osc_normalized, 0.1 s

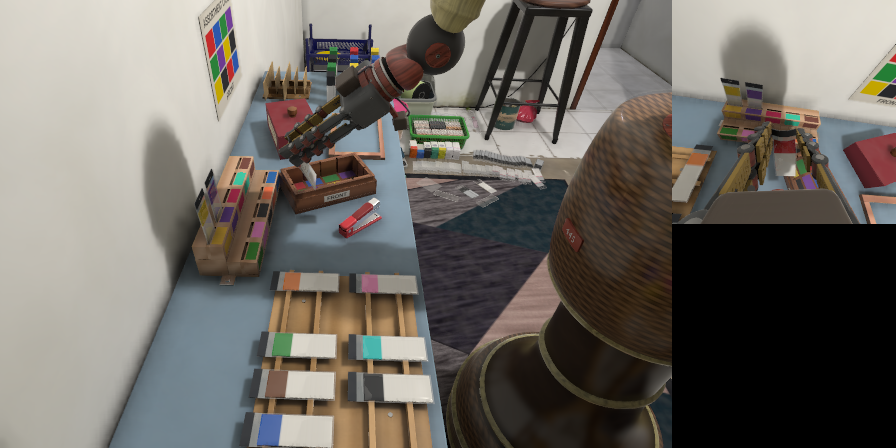R 675 -123 170, 77 -9 -64, 4 -98 19, 39. Camera 611 536 553, -1 -76 -65, -100 1 0

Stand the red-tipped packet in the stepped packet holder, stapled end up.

[0.097, 0.013, 0.021, 0.052, -0.096, -0.004, 0.43]
